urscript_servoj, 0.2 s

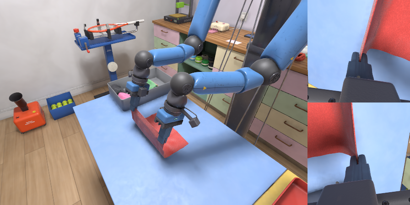R joints -7 16 85 0 -81 -89, 609 -151 116, 35 4 -94, 93 10 35, 2. L joints -18 19 80 -7 -80 -70, 608 72 115, 35 1 -94, -94 -4 -35, 2. Torso joints 777. Base. Camera 850 402 607, -42 -66 -62, -83 56 -3
servoj([-0.1243, 0.2814, 1.4788, -0.0079, -1.4059, -1.5516]) # right
rq_move(250) # right
servoj([-0.3118, 0.3339, 1.3992, -0.1156, -1.3970, -1.2214]) # left
rq_move(250) # left
set_torso([0.777])
set_base([0.000, 0.000, 0.0000])

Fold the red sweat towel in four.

servoj([-0.1300, 0.2219, 1.5416, -0.0143, -1.3776, -1.5417]) # right
rq_move(255) # right
servoj([-0.3243, 0.2833, 1.4571, -0.1297, -1.3806, -1.2178]) # left
rq_move(254) # left
set_base([0.000, 0.000, 0.0001])
